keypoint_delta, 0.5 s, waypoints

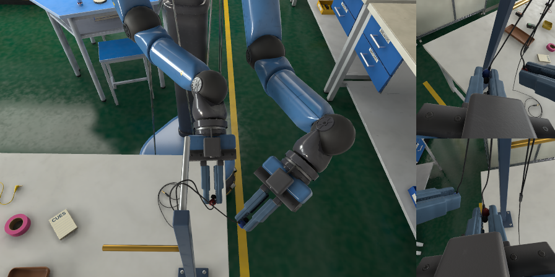R 15 495 234, 3 50 -86, -100 0 -4, 13. L 79 495 187, -68 51 -53, -61 0 79, 13. Base. Camera 786, 1 79 61, 100 -1 0

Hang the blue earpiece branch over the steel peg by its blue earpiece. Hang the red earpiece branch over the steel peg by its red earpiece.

R500499500495501501504501501 L500498501502501495497501503 B500500500
